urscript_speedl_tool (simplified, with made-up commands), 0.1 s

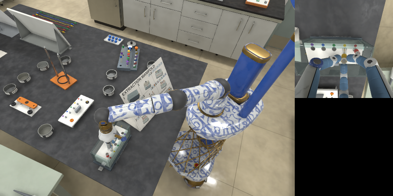R -159 960 462, 2 100 -1, -80 1 -59, 15, tips 0 -16 146, 14 8 146, -13 7 146. Base. Camera 1924, 3 78 63, 100 -4 0

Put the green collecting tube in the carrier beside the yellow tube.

speedl(in_tool([0.010, -0.020, -0.015, -0.02, -0.08, -0.19]), a=5)
rq_move(224)
set_thumb([0.000, 0.000, 0.000])
set_index([0.000, 0.000, 0.000])
set_middle([-0.012, 0.001, 0.000])
set_base([0.000, 0.000, 0.00])
